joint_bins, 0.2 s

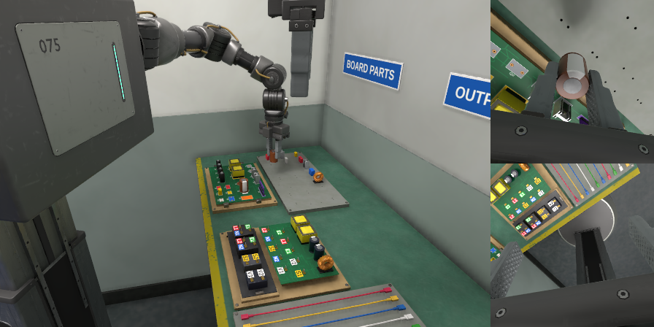R joints 151 -7 -132 96 -30 54 -159, 457 8 488, 0 0 -100, 0 -100 0, 110. L joints 78 84 -108 86 -61 0 -32, 341 658 96, 0 0 -100, 82 -57 0, 29. Torso joints 842. Base. Camera 473 -439 564, -20 89 -42, 98 20 -3

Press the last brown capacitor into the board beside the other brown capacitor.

128 128 128 128 128 128 128 255 125 137 129 149 131 119 61 0 128 128 128 128
